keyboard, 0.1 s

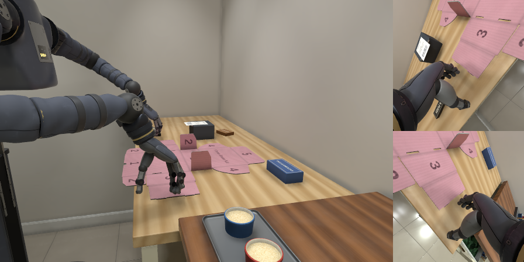R -104 306 597, -10 95 -29, 84 24 49, 80, tips 15 0 125, 21 94 126, 4 94 125, -12 95 122, -28 96 106. L -248 308 1226, -22 95 22, -97 -24 8, 80, tips 15 1 125, 21 -95 126, 4 -94 125, -12 -95 122, -28 -96 107. Base. Camera 357, 0 25 97, 100 0 0

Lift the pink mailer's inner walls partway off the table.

R> a1 f11 w1 L> f14 s4
